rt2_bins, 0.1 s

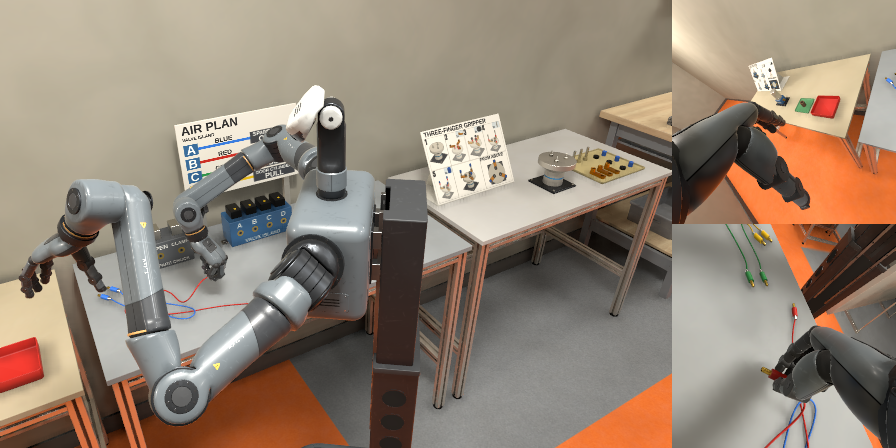R 456 -257 85, 30 -12 -95, -90 28 -33, 8, tips 16 34 124, 24 58 125, 6 58 124, -14 42 56. L 516 277 443, 0 0 -100, -100 0 0, 96, tips 17 13 122, 29 -106 123, 6 -107 125, -18 -107 121. Base. Camera -78 1034 1075, 10 -85 -52, -99 -11 0

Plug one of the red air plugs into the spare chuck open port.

0 141 127 128 127 120 148 255 128 128 128 128 128 128 128 128 128 128 128 128 128 128 128 128 128 128 0 128 128 128 128 128 128 128 128 128 128 128 128 128 128 128
